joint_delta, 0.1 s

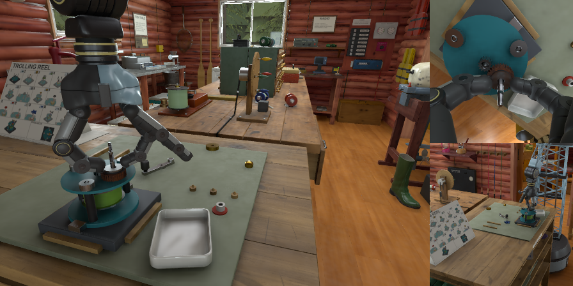R joints -15 76 -21 77 38 34 118, 817 20 1021, 0 0 -100, -78 -63 0, 23, tips 0 -25 158, 30 121 160, 0 22 161, -30 125 157. Torso joints 936. Camera 551 377 1223, 21 -91 -35, -97 -23 1

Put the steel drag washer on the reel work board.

R500501500500500500500485t500500498i500500500m500496498r500495504
